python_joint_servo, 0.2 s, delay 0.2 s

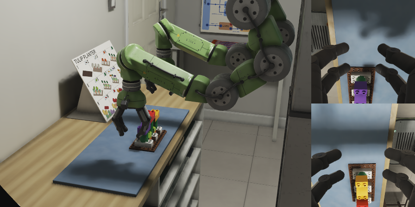R joints 0 -33 76 69 121 147 -60, 428 -196 152, 0 0 -100, -100 -1 0, 60, tips 18 -38 139, 18 38 139, -18 38 139, -18 -38 138. L joints -3 -29 68 71 124 144 -53, 432 179 131, 0 -1 -100, 100 1 0, 42, tips 18 29 146, 18 -29 146, -18 -29 146, -18 29 146. Torso joints 736. Base. Camera -14 1462 724, 26 -90 -34, -96 -28 1
right.servo_j([-0.004, -0.572, 1.321, 1.211, 2.110, 2.560, -1.041])
right.gripper.move(0.060)
right.move_thumb(0.018, -0.038, 0.139)
right.move_index(0.018, 0.038, 0.139)
right.move_middle(-0.018, 0.038, 0.139)
right.move_ring(-0.018, -0.038, 0.138)
left.servo_j([-0.049, -0.507, 1.194, 1.248, 2.159, 2.508, -0.924])
left.gripper.move(0.042)
left.move_thumb(0.018, 0.029, 0.146)
left.move_index(0.018, -0.029, 0.146)
left.move_middle(-0.018, -0.029, 0.146)
left.move_ring(-0.018, 0.029, 0.146)
torso.move(0.736)
base.move(0.000, 0.000, 0.000)

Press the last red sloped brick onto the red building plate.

finish()
